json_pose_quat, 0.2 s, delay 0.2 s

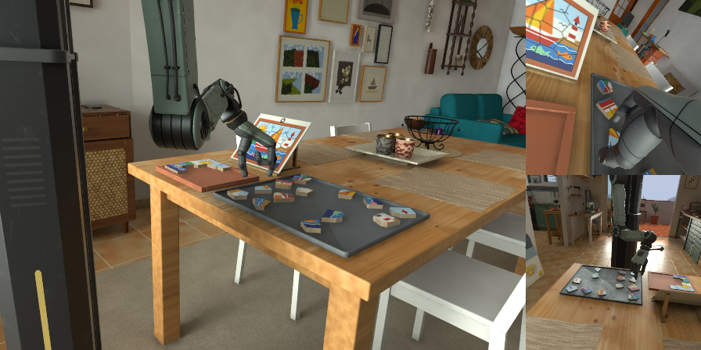R 390 369 60, 1 1 -100, 99 -16 1, 36, tips 19 18 149, 19 94 150, 8 52 90, -13 49 80. Base. Camera -23 -691 371, 36 89 -27, 93 -36 5
{"arm": {"position": [0.390, 0.369, 0.060], "rotation": [0.001, 0.760, 0.650, 0.009], "gripper": 0.036, "thumb": [0.019, 0.018, 0.149], "index": [0.019, 0.094, 0.150], "middle": [0.008, 0.052, 0.090], "ring": [-0.013, 0.049, 0.080]}, "base": [0.000, 0.000, 0.000]}

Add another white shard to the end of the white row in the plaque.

{"arm": {"position": [0.397, 0.337, 0.051], "rotation": [0.000, 0.784, 0.620, -0.001], "middle": [0.008, 0.052, 0.089]}}
